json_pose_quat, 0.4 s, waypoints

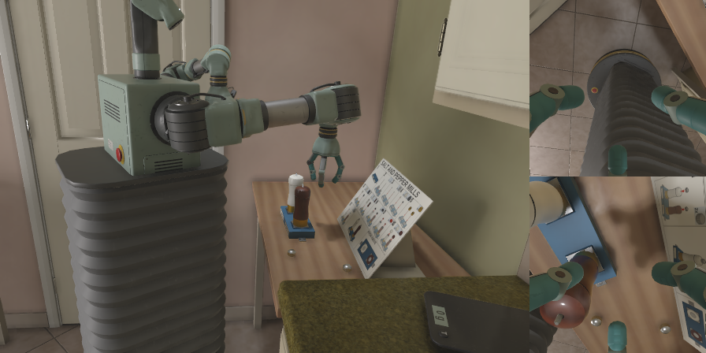R 577 -94 191, 0 0 -100, 15 -99 0, 65, tips 0 -41 147, 35 20 147, -35 20 146. L 343 218 326, 0 0 -100, 82 -57 0, 65, tips 0 40 146, 35 -20 146, -35 -20 146. Base. Camera -282 -954 605, 55 77 -33, 82 -57 4
{"right": {"position": [0.577, -0.094, 0.191], "rotation": [0.001, -0.997, -0.075, -0.001], "gripper": 0.065, "thumb": [0.000, -0.041, 0.147], "index": [0.035, 0.020, 0.147], "middle": [-0.035, 0.020, 0.146]}, "left": {"position": [0.343, 0.218, 0.326], "rotation": [0.002, 0.887, 0.462, 0.000], "gripper": 0.065, "thumb": [0.000, 0.040, 0.146], "index": [0.035, -0.020, 0.146], "middle": [-0.035, -0.020, 0.146]}, "base": [0.000, 0.000, 0.000]}

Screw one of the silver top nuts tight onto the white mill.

{"right": {"position": [0.536, -0.241, 0.126], "rotation": [0.001, -0.940, -0.341, 0.001]}, "left": {"rotation": [0.002, 0.887, 0.462, 0.001], "thumb": [0.000, 0.041, 0.147], "middle": [-0.036, -0.021, 0.146]}}
